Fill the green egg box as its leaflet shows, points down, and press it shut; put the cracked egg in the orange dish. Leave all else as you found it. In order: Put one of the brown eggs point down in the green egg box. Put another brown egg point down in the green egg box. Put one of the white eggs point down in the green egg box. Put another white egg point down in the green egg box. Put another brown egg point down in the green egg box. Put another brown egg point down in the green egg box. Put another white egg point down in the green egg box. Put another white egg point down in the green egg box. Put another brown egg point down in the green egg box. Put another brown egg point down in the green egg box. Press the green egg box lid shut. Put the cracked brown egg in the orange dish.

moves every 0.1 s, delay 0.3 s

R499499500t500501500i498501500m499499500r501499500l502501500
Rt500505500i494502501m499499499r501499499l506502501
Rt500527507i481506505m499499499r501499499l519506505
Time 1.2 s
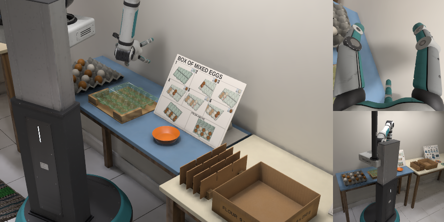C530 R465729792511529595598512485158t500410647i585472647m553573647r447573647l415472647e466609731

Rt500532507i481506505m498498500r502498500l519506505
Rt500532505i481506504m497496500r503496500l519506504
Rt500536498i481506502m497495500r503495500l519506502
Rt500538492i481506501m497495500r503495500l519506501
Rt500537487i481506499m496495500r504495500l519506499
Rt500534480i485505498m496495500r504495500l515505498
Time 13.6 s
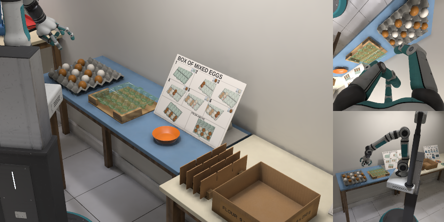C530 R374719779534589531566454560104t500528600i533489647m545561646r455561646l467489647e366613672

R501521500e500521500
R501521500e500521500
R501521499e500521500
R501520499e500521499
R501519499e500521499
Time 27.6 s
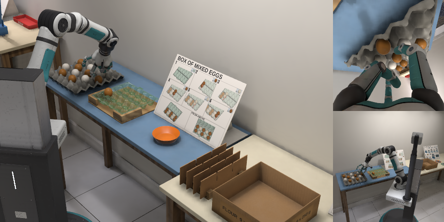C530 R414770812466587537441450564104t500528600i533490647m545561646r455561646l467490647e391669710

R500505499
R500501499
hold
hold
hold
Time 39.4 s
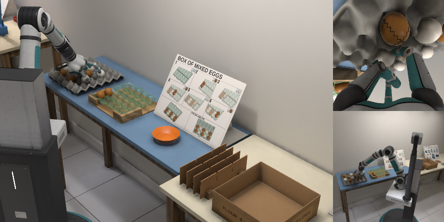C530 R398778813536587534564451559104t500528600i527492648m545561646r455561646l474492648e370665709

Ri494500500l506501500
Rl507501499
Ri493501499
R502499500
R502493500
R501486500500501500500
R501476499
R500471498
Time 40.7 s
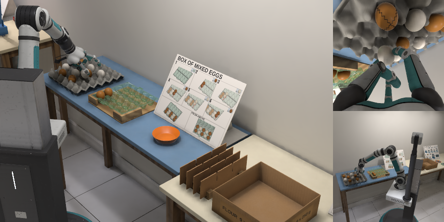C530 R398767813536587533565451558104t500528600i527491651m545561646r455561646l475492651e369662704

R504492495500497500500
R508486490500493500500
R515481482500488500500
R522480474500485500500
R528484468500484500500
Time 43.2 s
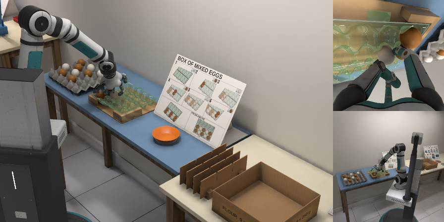C530 R440775767504587550507450586104t500528600i527491651m545561646r455561646l475492651e381656681

hold
R499499500
R499500501
hold
hold
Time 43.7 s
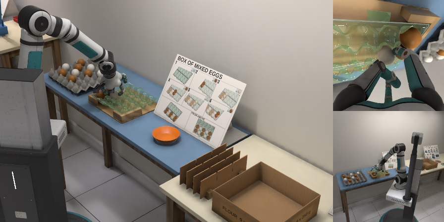C530 R440775767505587550507450586104t500528600i527491651m545561646r455561646l475492651e381656681

hold
Ri503499500l494498500
Ri505498499l495498499
Rl495498499
Ri506498499l496499499
Ri503499499l497499499
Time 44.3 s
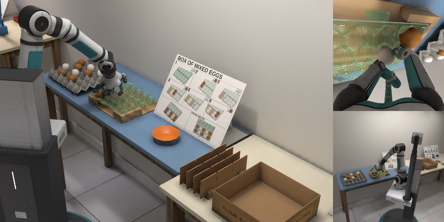C530 R440775767505587550507450586104t500528600i527492651m545561646r455561646l474492651e381656681

Ri503499499l497499499
Ri502499498
Rl498499498
Ri500500498
Rl500500498
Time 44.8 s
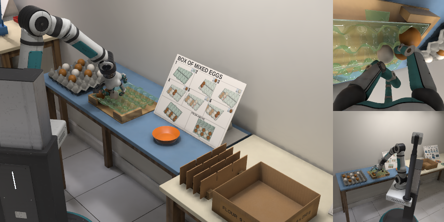C530 R440775767505587550507450586104t500528600i533490650m545561646r455561646l468490649e381656681

Ri499500499
hold
R500497499
R500489499
R499480502500501501500
R494474514500505501500
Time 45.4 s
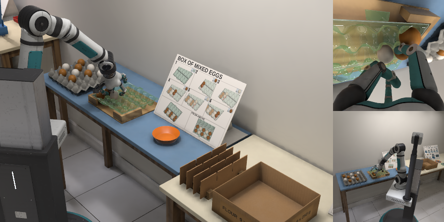C530 R440775767505587550507450586104t500528600i533489647m545561646r455561646l467490647e381656681

R489472527500509500500
R486480537500512499500
R485490542500514500500
R484497543501515500500
R484499542501515500500
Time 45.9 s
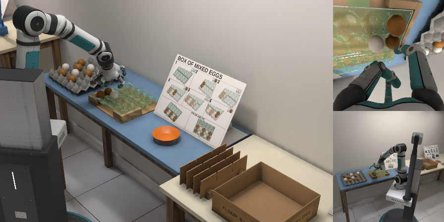C530 R437765773507587549514450586104t500528600i533489647m545561646r455561646l467490646e376655678

R484499541501514500500
R485499540501514500500
R485499539501515500500
R484500542501516500500
R482501547501516500500
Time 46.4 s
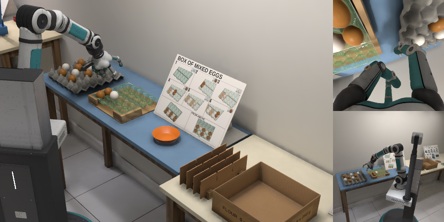C530 R429763796521587546535450579104t500528600i533489647m545561646r455561646l467490646e377657688

R482503547501516500500
R484505543501515500500
R488507532501512500500
R493509519501507500500
R498507508501503500500
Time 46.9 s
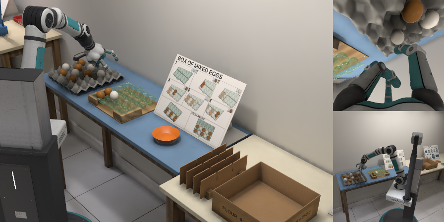C530 R420763817532586539554450568104t500528600i533489647m545561646r455561646l467490646e377664707

hold
hold
R500499498
hold
R501504499
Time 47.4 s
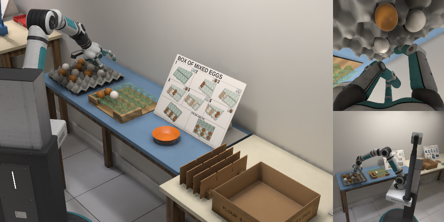C530 R416768829538586534564449558104t500528600i533489647m545561646r455561646l467490646e376670717

R501511499
R501517499
R501519499
R501517498
R501512498
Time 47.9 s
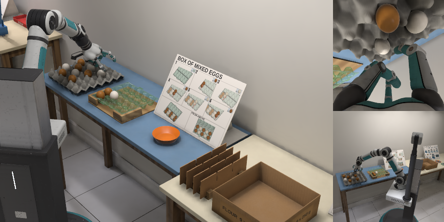C530 R416770829537586534563449558104t500528600i533489647m545561646r455561646l467490646e376671718

R500506499
hold
R500500499500500499500
hold
hold
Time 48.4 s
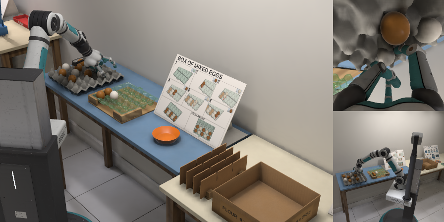C530 R416778829537586535564449558104t500528600i533489647m545561646r455561646l467490646e377673720

hold
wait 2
R501498498
hold
R501499499
hold
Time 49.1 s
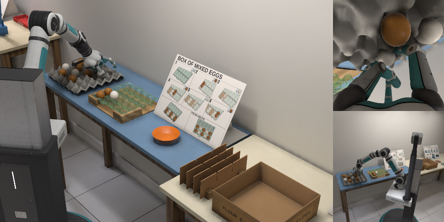C530 R416778829538586535563449558104t500528600i533489647m545561646r455561646l467490646e376673721

hold
Ri495502501l505501501
hold
Ri495502501l505502501
Ri495502500l505502500
Ri495502500l505502500
Ri495501500l505502500
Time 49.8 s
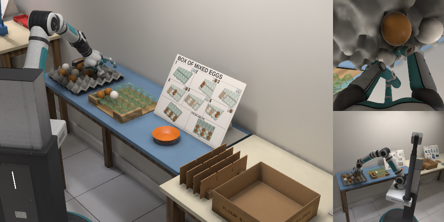C530 R416778829538586535563449558104t500528600i530490648m545561646r455561646l471490647e377673720

Ri495501500l505502500
Ri494500500l505501500
Ri494500500l505501500
Ri494500500l506501500
Ri493501499l506500500
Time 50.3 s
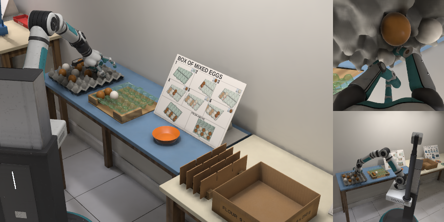C530 R416778829538586535563449558104t500528600i528491650m545561646r455561646l475492648e376673720

Rl507501499
R501499499
R501494499
R502486500
R501475500
R500470499
R500479498
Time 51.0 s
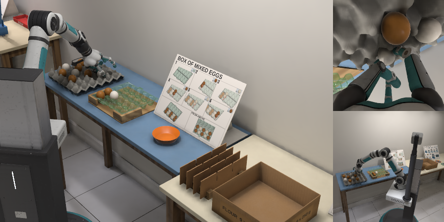C530 R416777829538586534563449558104t500528600i528491651m545561646r455561646l476493650e376672720

hold
hold
hold
R501493495501497501500
R502486488501494501500
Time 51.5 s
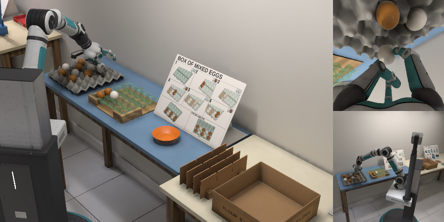C530 R416767829538586535563448558104t500528600i528491651m545561646r455561646l476493651e376670716

R505480476500489500500
R507480466500485500500
R510484457500484500500
R511491452500485500500
R510496449500486500500
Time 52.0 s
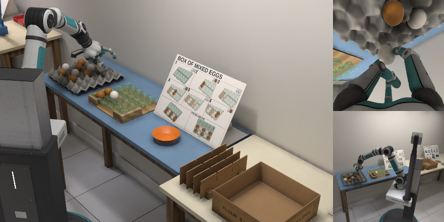C530 R417763824534586538558449563104t500528600i528491651m545561646r455561646l476493651e376666709

R510498449500486500500
R510499449500486500500
R511500449500487500500
R511500449500487500500
R510500449499486500500
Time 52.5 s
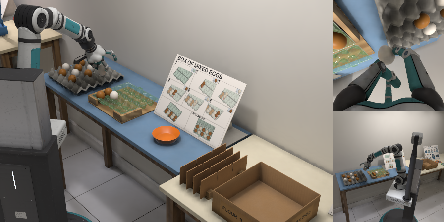C530 R422758799523585547538448576104t500528600i528491651m545561646r455561646l476493651e375657686

R510503449499486500500
R509508452500487500500
R508519461500489500500
R506528472499492500500
R503531485499496500500
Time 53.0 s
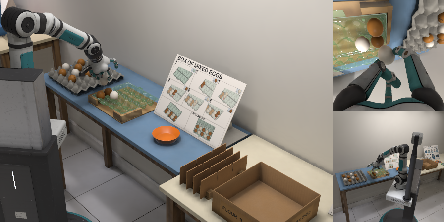C530 R428759772510585552518447583104t500528600i528491651m545561646r455561646l476493651e369654669

R501528495
R500521499
R500514500
R500506499
hold
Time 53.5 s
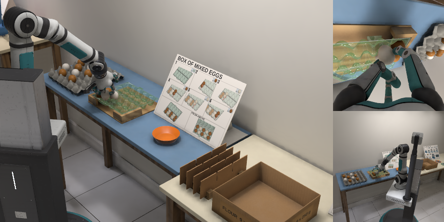C530 R431772759504585553508447585104t500528600i528491651m545561646r455561646l476493651e372654672

hold
R500500500
Ri505498499l494498500
Rl495498499
Ri505498499
